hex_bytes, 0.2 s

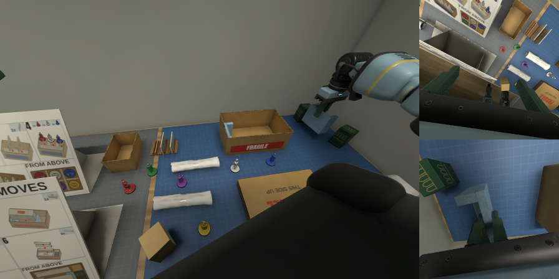R 496 372 523, 0 100 0, -96 0 -27, 13. L -379 78 191, 0 100 0, 90 0 44, 110. Base. Head -26 46. Camera 505, 0 72 70, 100 0 0

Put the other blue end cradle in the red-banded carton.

7FC85E5CB7FC8016BCEC1800800800800800800000800800800800800
